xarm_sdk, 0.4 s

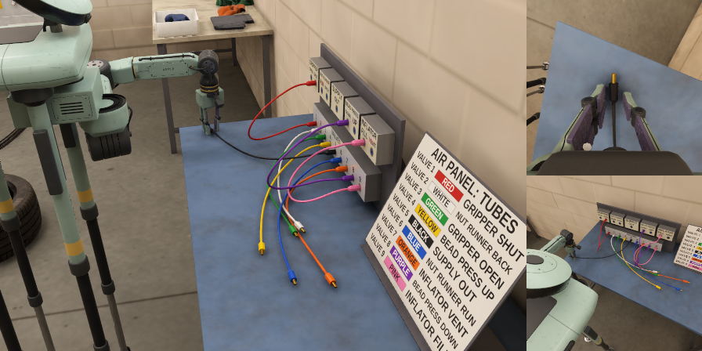R 535 373 21, -3 9 -99, 93 36 0, 28. Base. Camera 431 -1401 800, 14 86 -49, 98 -18 -4
arm.set_servo_cartesian([534.6, 372.5, 20.5, 179.7, -5.7, 110.8])
arm.set_gripper_position(199)
base.move(0.0, 0.0, 0.0)

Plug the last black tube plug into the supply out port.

arm.set_servo_cartesian([534.6, 372.4, 19.5, 179.7, -5.8, 110.8])
arm.set_gripper_position(1)
